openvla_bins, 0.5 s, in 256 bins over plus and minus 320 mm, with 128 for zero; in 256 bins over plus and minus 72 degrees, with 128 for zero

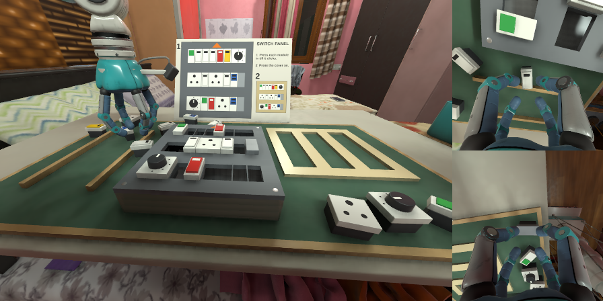R 374 47 171, 0 86 51, -84 27 -46, 40, tips 0 -27 122, 27 0 122, 0 27 122, -26 0 122. L -191 -50 343, -1 87 49, 81 30 -51, 38, tips 0 26 123, 25 0 122, 0 -25 122, -27 0 122. Camera 207, 0 -87 -50

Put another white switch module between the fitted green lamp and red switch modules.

128 130 128 128 128 128 93 128 128 128 128 128 128 128 128 128 128 128 128 129 129 130 128 126 127 87 128 129 128 129 128 128 128 127 128 128 128 128
